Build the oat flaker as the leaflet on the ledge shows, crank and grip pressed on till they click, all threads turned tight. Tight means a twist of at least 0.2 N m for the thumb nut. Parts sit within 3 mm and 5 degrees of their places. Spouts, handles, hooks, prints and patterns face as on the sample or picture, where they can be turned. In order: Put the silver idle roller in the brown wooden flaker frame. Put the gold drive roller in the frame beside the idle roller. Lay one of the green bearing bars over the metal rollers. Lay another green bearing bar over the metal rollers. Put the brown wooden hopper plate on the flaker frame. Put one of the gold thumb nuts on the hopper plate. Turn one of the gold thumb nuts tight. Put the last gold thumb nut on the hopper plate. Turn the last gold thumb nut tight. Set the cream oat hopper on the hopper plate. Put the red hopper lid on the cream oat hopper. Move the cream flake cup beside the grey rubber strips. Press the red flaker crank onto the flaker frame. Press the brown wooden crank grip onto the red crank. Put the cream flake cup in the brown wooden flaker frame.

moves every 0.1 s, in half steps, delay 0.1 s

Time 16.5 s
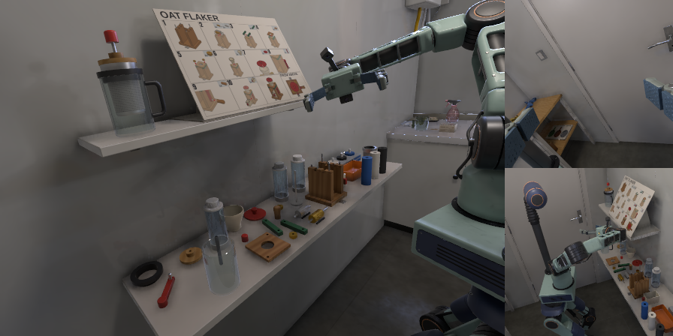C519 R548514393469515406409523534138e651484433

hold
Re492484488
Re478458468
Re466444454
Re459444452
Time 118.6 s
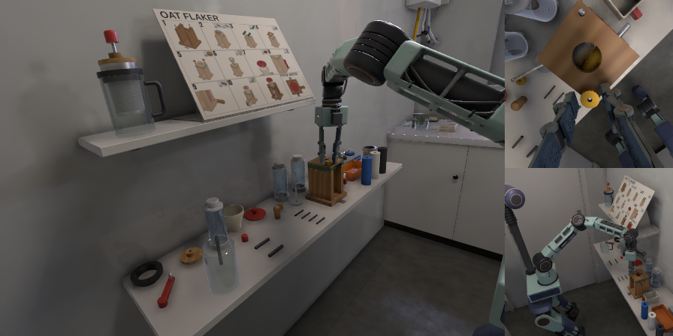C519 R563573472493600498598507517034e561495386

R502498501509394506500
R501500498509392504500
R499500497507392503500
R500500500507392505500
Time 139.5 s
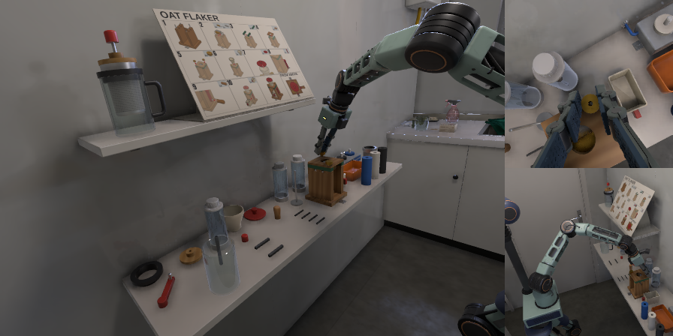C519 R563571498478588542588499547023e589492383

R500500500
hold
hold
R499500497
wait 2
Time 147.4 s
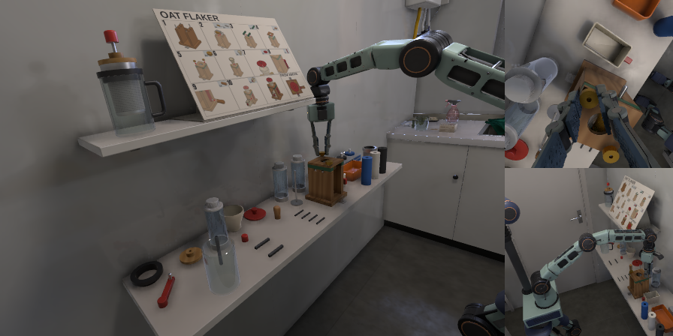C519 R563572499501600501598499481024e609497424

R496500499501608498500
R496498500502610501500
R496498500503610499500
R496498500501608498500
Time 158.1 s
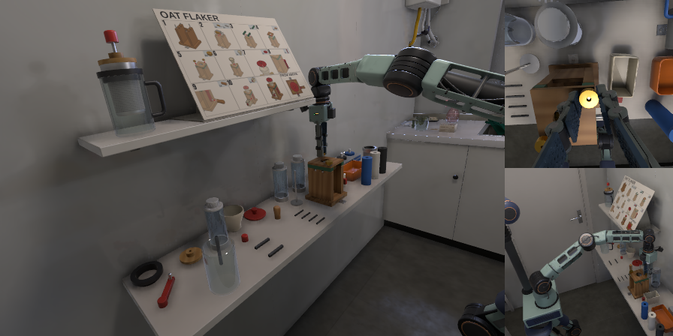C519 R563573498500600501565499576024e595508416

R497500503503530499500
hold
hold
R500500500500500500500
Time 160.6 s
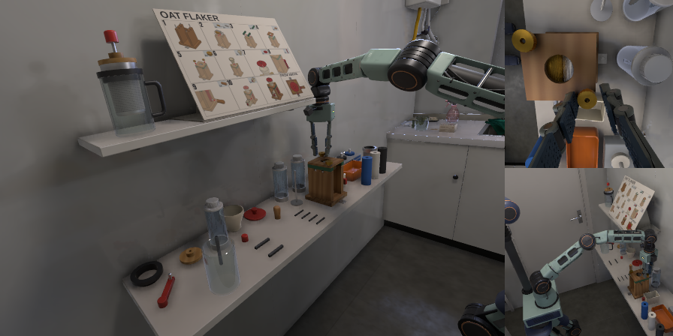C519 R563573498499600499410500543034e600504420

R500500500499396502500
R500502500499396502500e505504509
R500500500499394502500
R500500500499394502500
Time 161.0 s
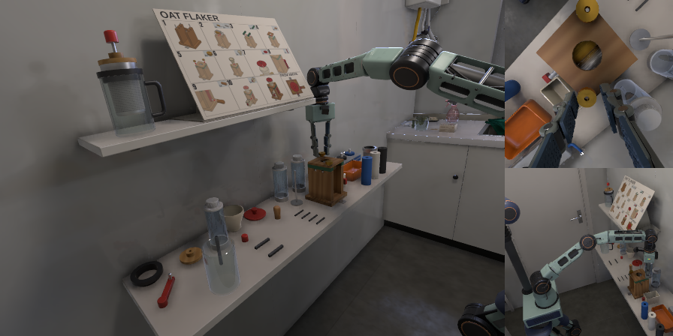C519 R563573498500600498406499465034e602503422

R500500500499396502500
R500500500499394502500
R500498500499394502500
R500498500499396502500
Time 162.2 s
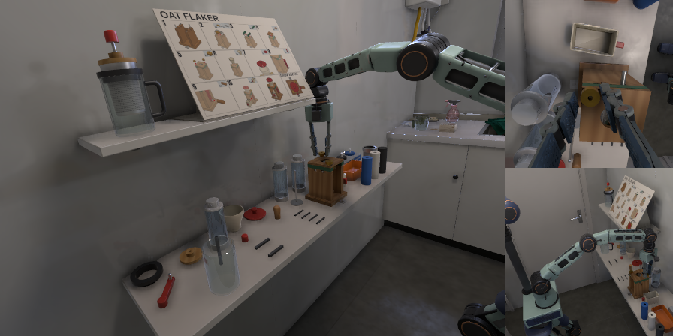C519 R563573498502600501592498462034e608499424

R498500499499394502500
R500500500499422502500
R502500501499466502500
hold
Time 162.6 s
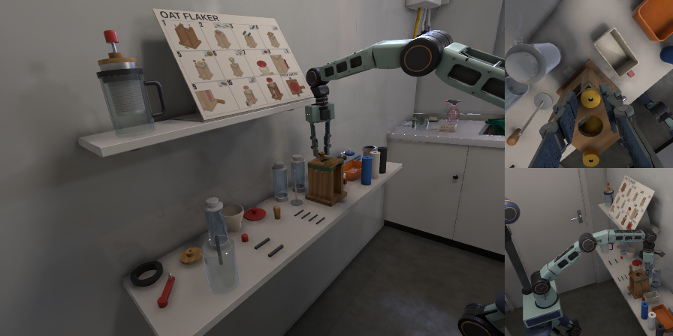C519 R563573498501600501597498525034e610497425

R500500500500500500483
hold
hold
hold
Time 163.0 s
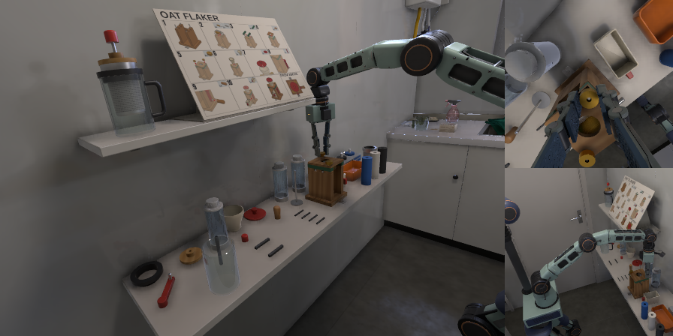C519 R563573499501600501596498526025e610497425

hold
R496500499500528500500
R496500499500572500504
R496500499501598498500
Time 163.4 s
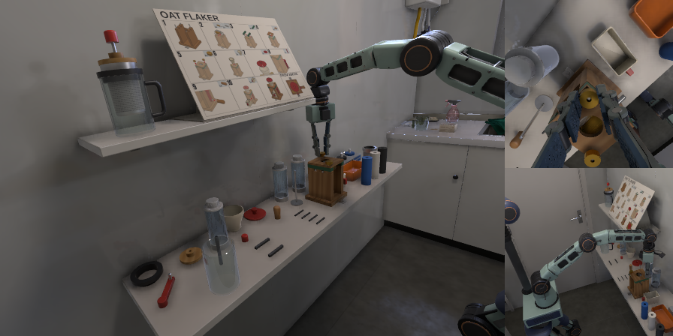C519 R563573499502600501599498511024e610497425

R496500499501604498500
R496500499501606498500e481514493
R496500499501608498500
R494500498501608496500
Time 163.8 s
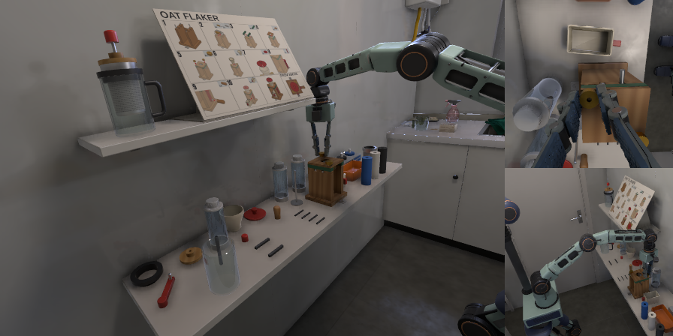C519 R563573499502600500578498437024e608499424

R494500498501606498500
R496500500501608498500
R497498501499606497504
R497498501501606498500
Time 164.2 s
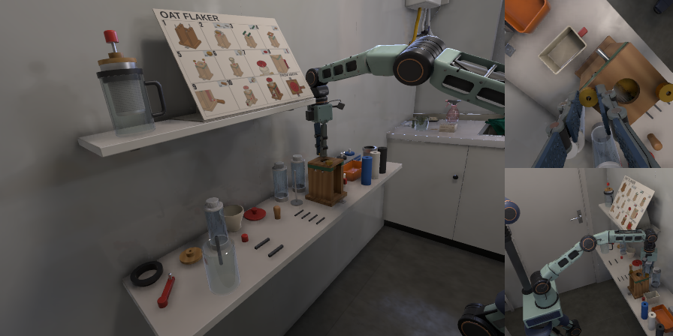C519 R563573498502600499509498400023e605501423

R498498499501606498500
R498498499501606498500
R498498499501606498500e488506491
R498498499501606498500
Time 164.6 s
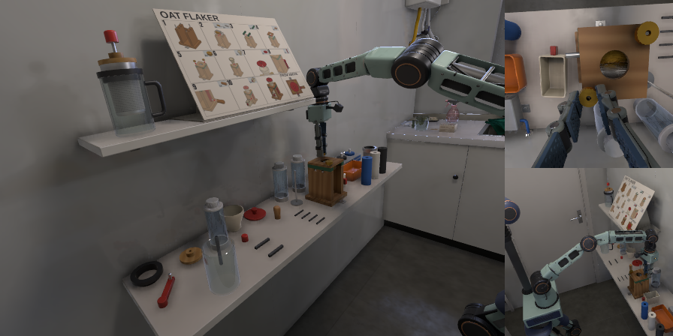C519 R563573499501600497435498424023e604502423

R498498499501606496500
R496498499501604496500
R496498499501604498500
R496498499501604498500
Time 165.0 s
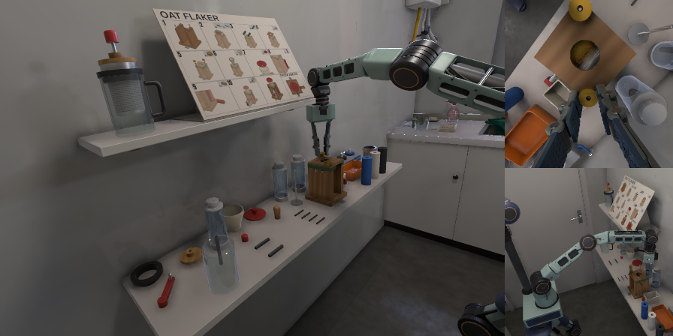C519 R563573499500600498400499494023e602503422

R496498499501606498500e486504486
R494498498501606498500
R494498498501606496500
R494498500501604498500
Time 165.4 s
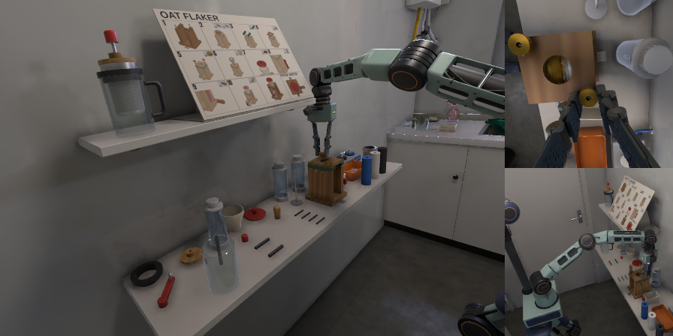C519 R564573498498600499427500568023e600504419

R494498500501604498500
R493498502501604498500
R493498502501604498500e488512491
R493498502503606499500
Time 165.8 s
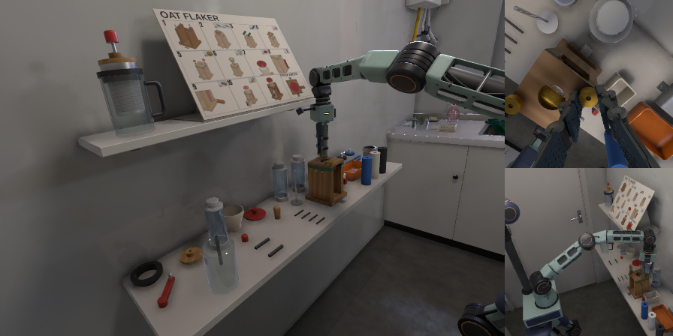C519 R564573498499600500497500600023e598505418

R493498502503606499500
R494498504503604499500
R494498504503604499500
R494498504503578499500e493512497
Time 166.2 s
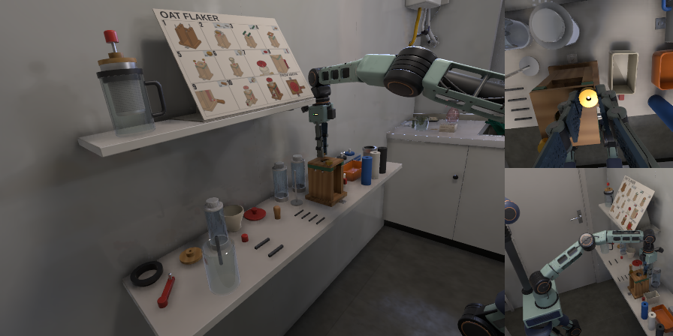C519 R563573498500600500570500571023e596507417

R494498504503534499500
hold
R496498505504500501500
hold
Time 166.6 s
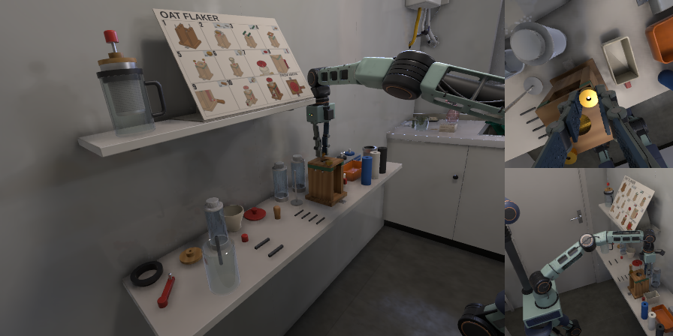C519 R563573498501600500586499551023e595509416

hold
R500502500500500500500
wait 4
R500500500500500500500
hold
hold
hold
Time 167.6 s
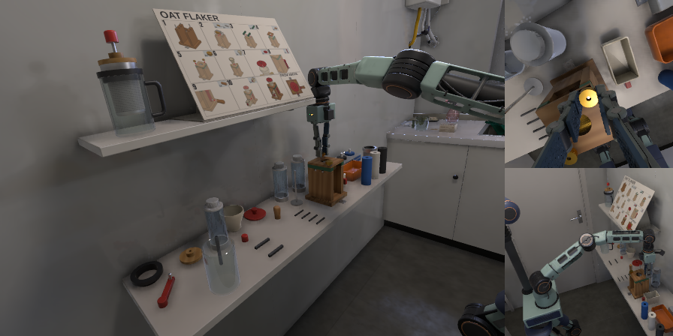C519 R563573498501600501586499551023e595508416

R500500500500500500511
hold
hold
hold
R499500502502486501500
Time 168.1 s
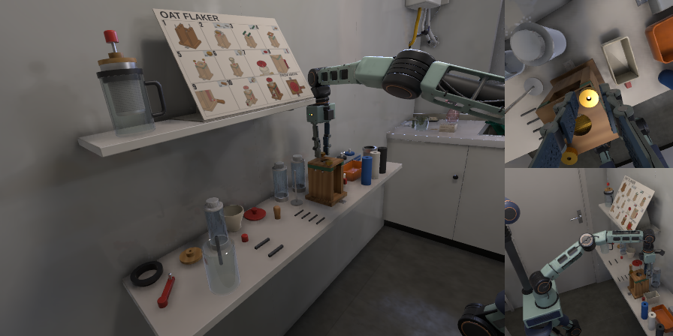C519 R563573498501600501586499551034e595508416

R497498503501444503500
R497498503501408503500
R499498504501396503500
R500500500499394502500
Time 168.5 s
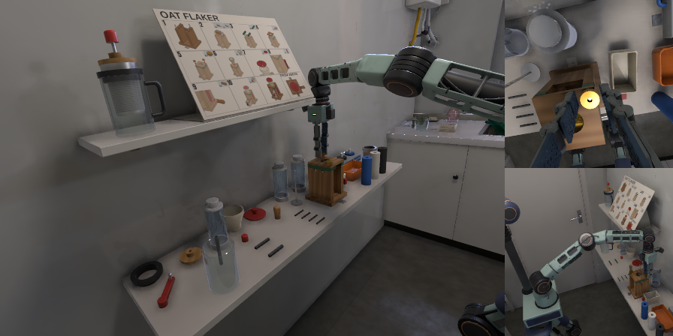C519 R563573498500600502561499579034e596506416

R500498500499394502500e508496507
R500498500499392502500
R500500500499392502500
R500500500499394502500
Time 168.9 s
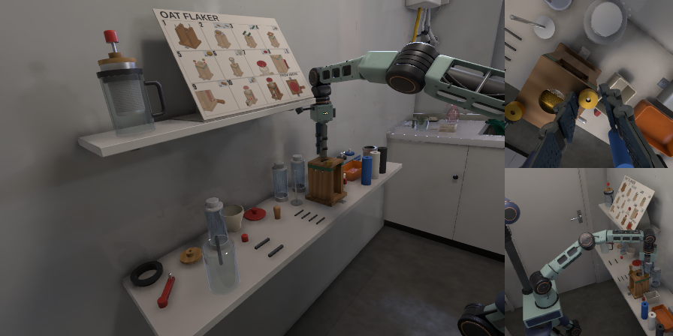C519 R563573498498600500484500599034e598505417

R498500499499394502500
R498500499499394504500
R500500500499394504500e510498508
R502500501499394502500
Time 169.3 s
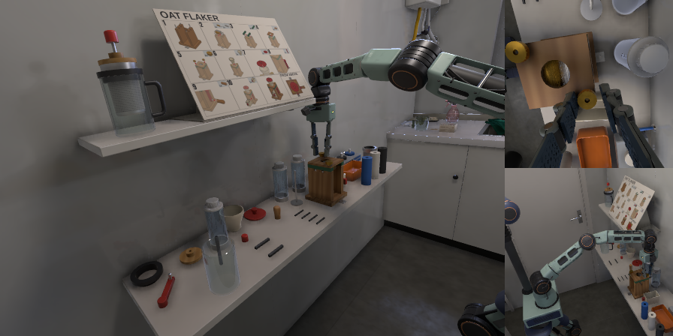C519 R563573498498600498418500557034e601503420

R501500498499392502500
R500500500499394502500
R500500500501394503500
R500502500499394502500e505502504
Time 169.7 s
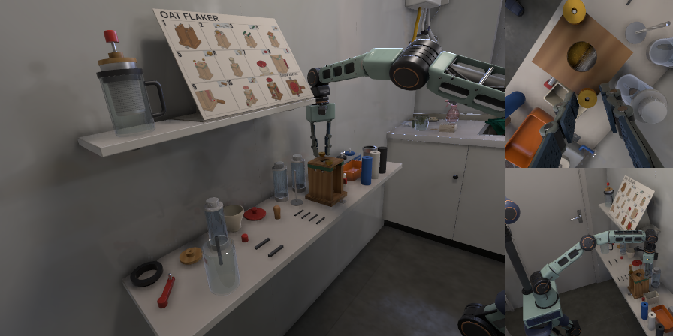C519 R563573498500600497402499480034e603503422

R500500500499394502500
R500500500499394502500
R500498500499394504500
R500498500499394504500
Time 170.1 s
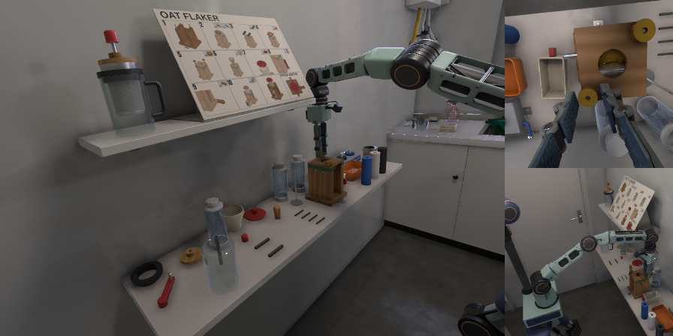C519 R563573498501600497447498415034e604503423

R500500500499394502500
R500500500499394502500e503496497
R498500499499392502500
R500502500501394503500
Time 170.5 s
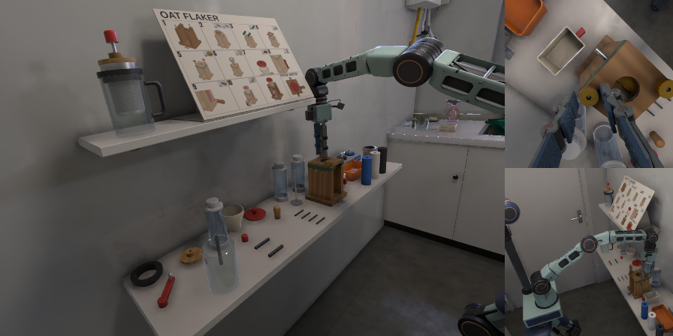C519 R563573498502600498525498403034e606502424

R500500500500394504500
R501498498499394502500
R500500500499392502500
R498502499499392502500e507490498
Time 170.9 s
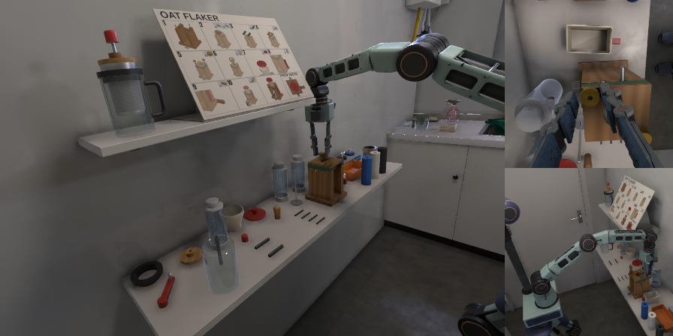C519 R563573498502600500587498451034e608499424

R500500500499394502500
R500498500499406502500
R502500501499448502500
hold
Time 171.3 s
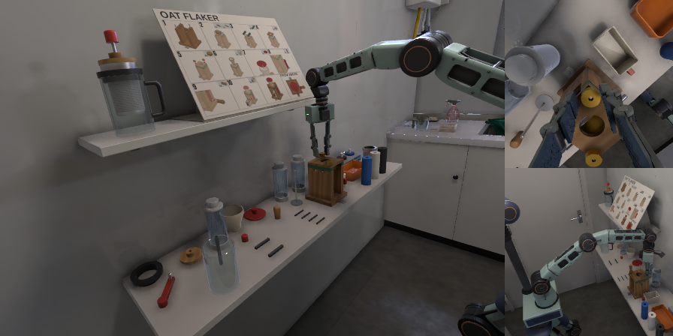C519 R563573498502600501596498526034e610497425

hold
R500500500500500500483
hold
hold
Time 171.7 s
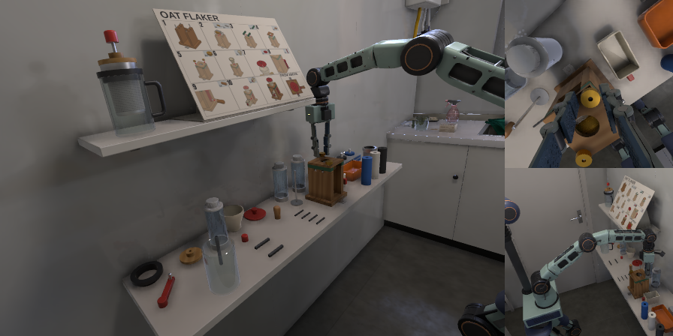C519 R563573498501600501594499533031e611497425

hold
R496498500500514500500
R496498500500554500500
R496498499503590499504
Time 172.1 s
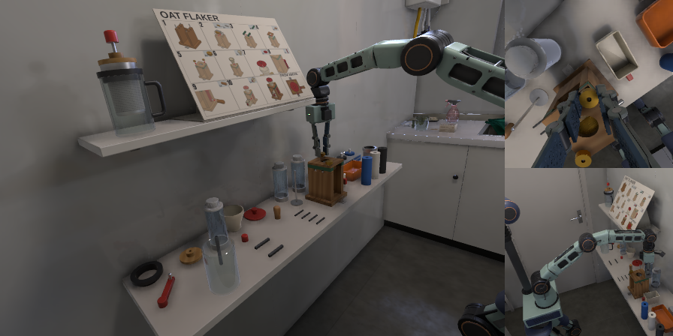C519 R563573499502600501596498529024e610497425

R496498499503606499500
R496498499501608498500
R496498500499608497500e486522499
R496498500501608498500
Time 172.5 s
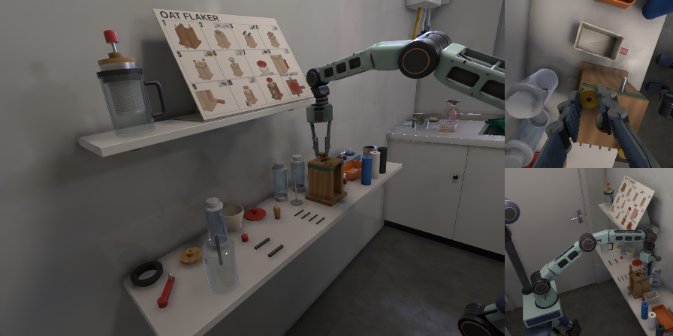C519 R563573498502600500590498457024e608498424

R496498499501608496500
R496498500501608498500
R496498500501608498500
R496498500501608498500
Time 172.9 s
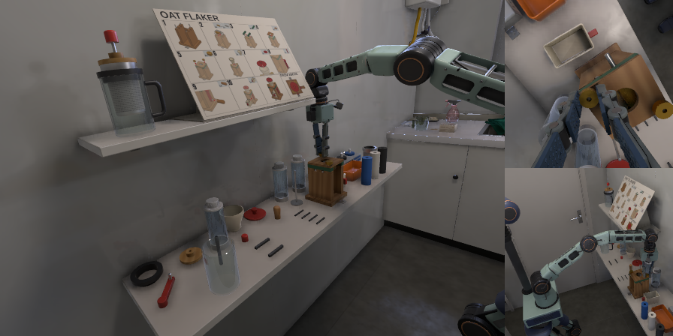C519 R563573498503600498531498405024e606501424

R496498500501608498500
R496498500501608498500e489508489
R496498500501606498500
R496498500501608496500
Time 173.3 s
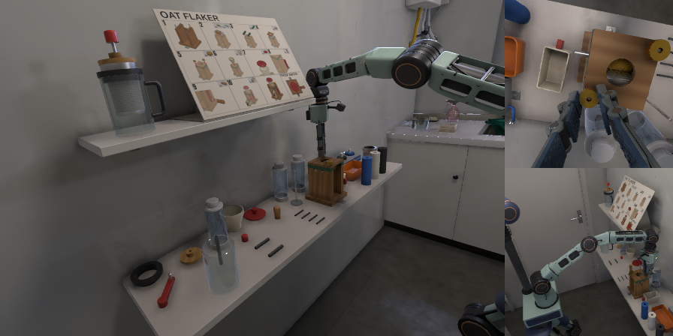C519 R563573498501600496453498412024e604503424

R496498500503608497500
R496498500503608499500
R496498500501608498500
R496498500501608498500
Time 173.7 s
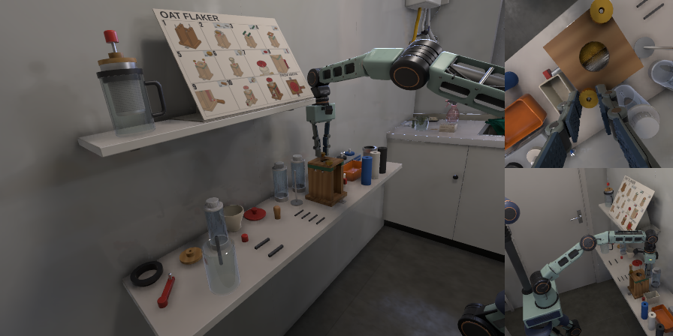C519 R563573498500600497404499473024e603503422

R496498500501608498500
R496498500503606499500e484502487
R496498500501608498500
R495498502501608496500
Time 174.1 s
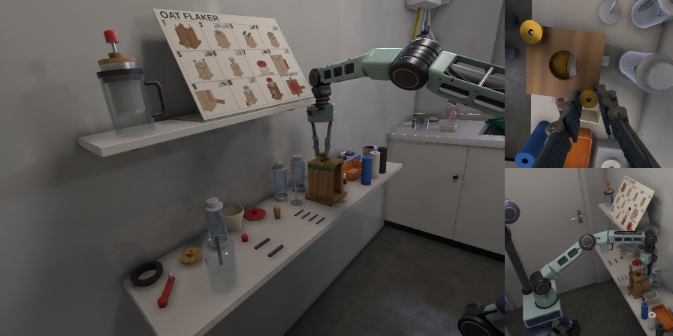C519 R563573498498600498414500551023e601503420

R497498503501608498500
R497496503503608499500
R499496504503608497504e484510487
R499496504501608496500
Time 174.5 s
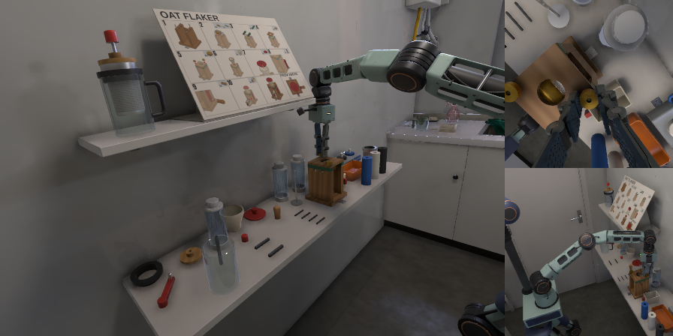C519 R563573498498600499477500597023e599504418

R499496502501608496500
R499496502503608499500
R499496502503608497500
R499496502501594496500
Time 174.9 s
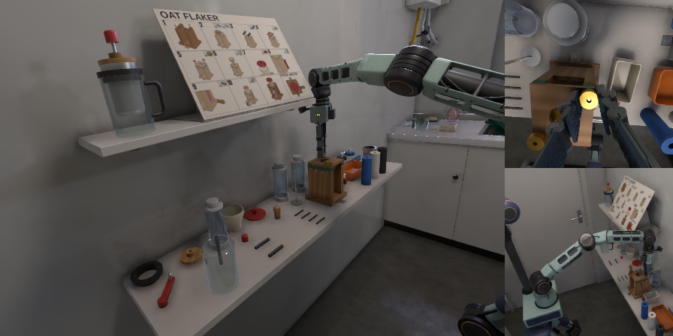C519 R563573498499600500555500583023e596506416

R499496502501554498500
hold
hold
R497496501503500499511
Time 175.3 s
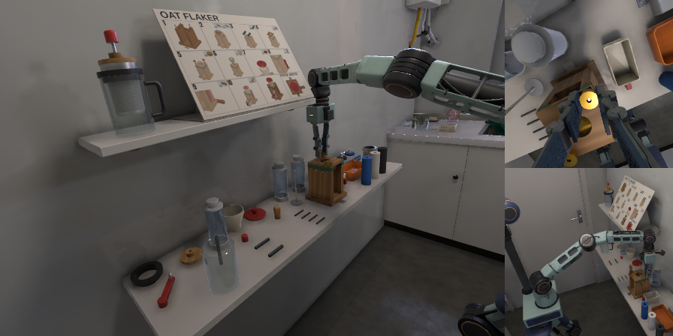C519 R563573498500600501586499551023e595508417

hold
hold
hold
R502502501500498500500
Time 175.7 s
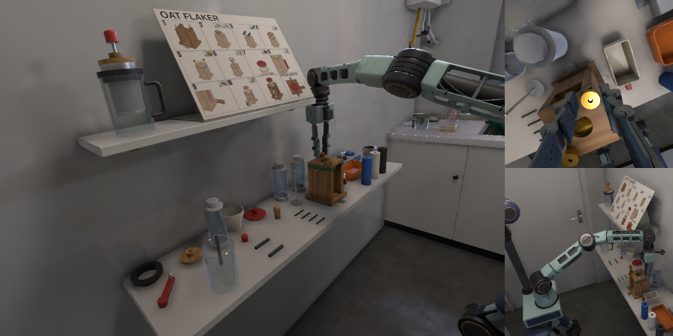C519 R563573498501600502586499551034e595508416

R501502498500466500500e496502499
R501500498499424502500
R500500500499402502500
R502500501499396502500
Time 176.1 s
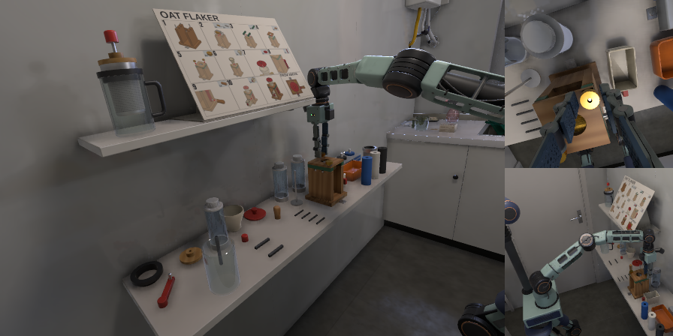C519 R563573498500600502569499573034e595507416

R500500500499394502500
R498500499501394503500e506490502
R500500500501392503500
R501500498499394502500
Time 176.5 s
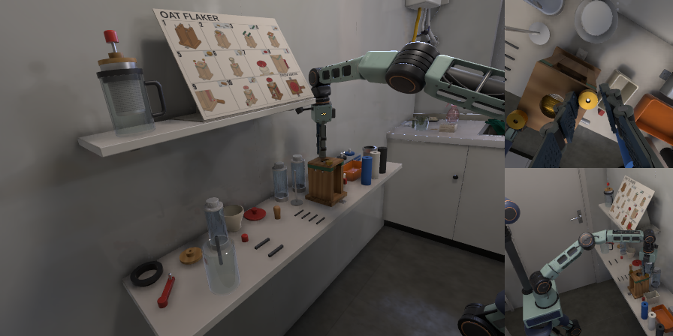C519 R563573499498600501496499600034e597505417

R500498500499394502500
R498498499499394502500
R500500500499394502500e509500510
R500502500499394504500
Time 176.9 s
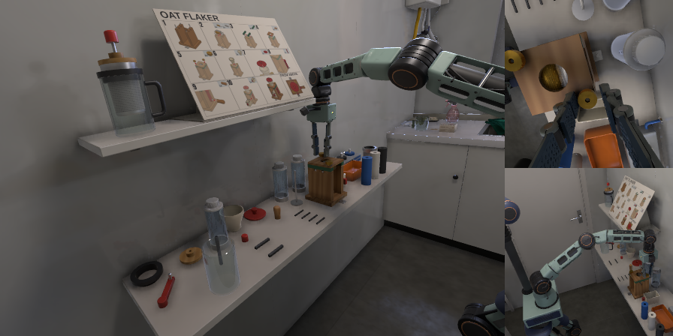C519 R563573498498600499425499566034e600503419

R500502500499394504500
R500500500501396503500
R500498500501426503500
R500498500500470500500
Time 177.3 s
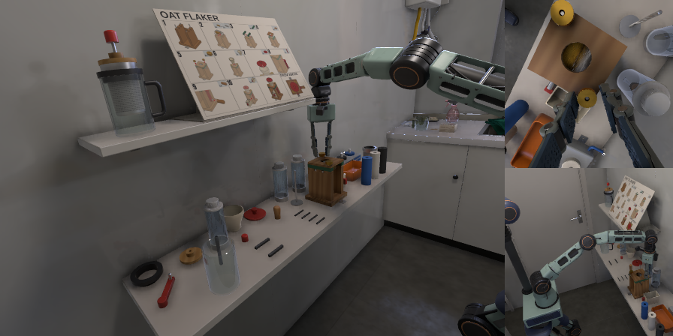C519 R563573498498600498400498492034e602502421

hold
R499502497500500500483
hold
hold
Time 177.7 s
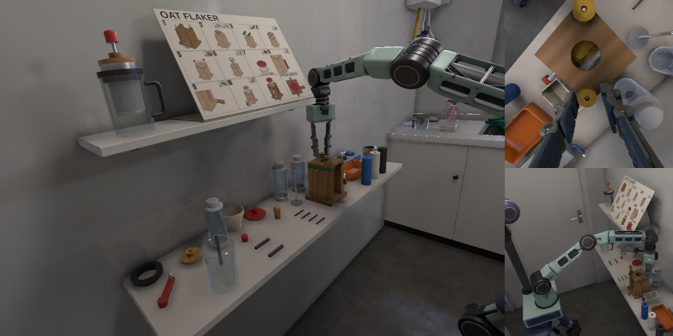C519 R563573498499600497402498479034e603502422

hold
R496498500
hold
hold
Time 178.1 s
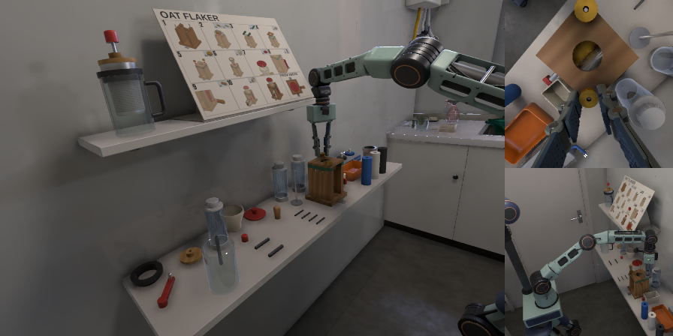C519 R563573498499600497402498479024e603502422

R496498500500532500504
R496498500500576500500e488506493
R496498500501600498500
R496498500501604498500
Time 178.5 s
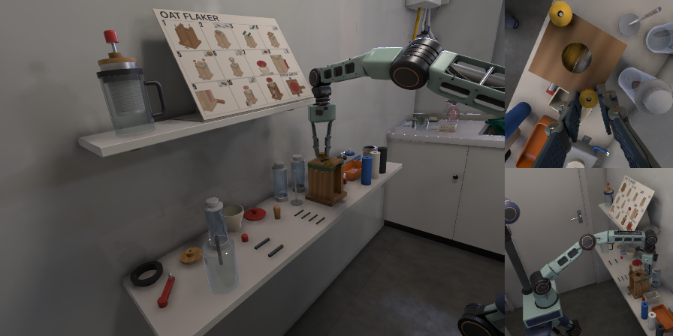C519 R563573498498600497401498515024e602503421

R496498500501608498500
R494498500501608498500
R496498500501606498504
R494498500501608498500
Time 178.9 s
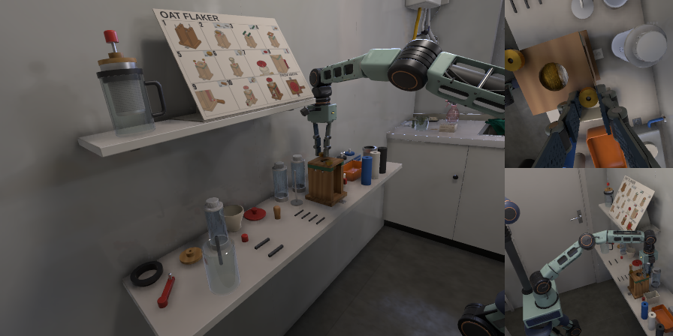C519 R563573498498600499441500581024e600503419

R497498503503590499500
R499498504502558501500e490506492
R499498502500542500504
R499498502501536498500
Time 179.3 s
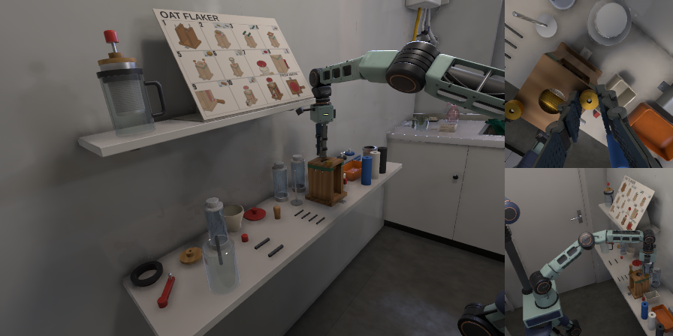C519 R563573498498600500494499600023e597504417

R501498503501536498504
R501498503502538501500
R500500500500488500500
hold
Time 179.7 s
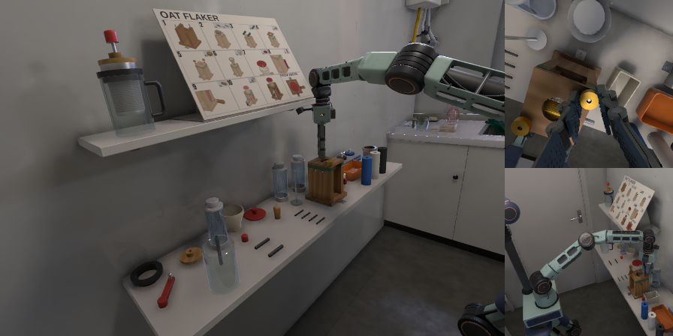C519 R563573498498600501516499599023e597505416

hold
hold
hold
R502500501500508500500
R502500501500516500500
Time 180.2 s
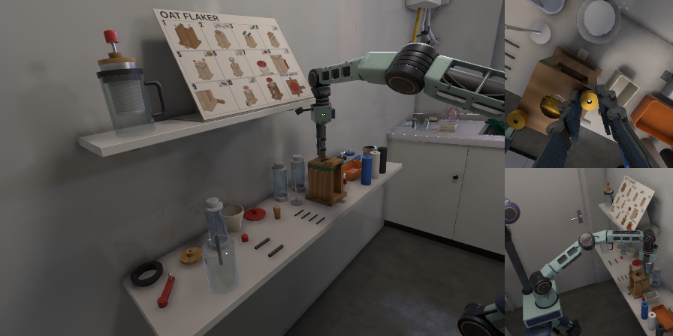C519 R563574498499600501505499600023e597505417

R500500500500514500500
hold
R500500500500504500500
hold
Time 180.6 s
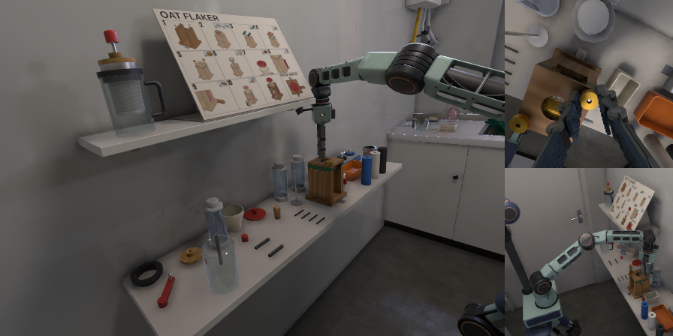C519 R563574498499600501512499599023e597505417

R500500500500504500500
R500500500500510500500
R500500500500518500500
R500500500500522500500
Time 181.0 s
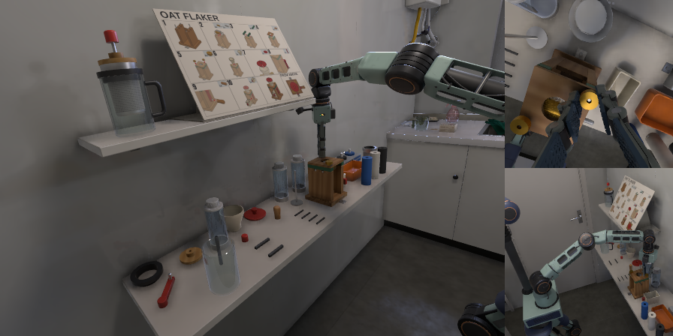C519 R563574498499600501517499599023e597505416

R500500500500522500500
R500500500498514499500
R500498500498506499504
R500498500500502500500
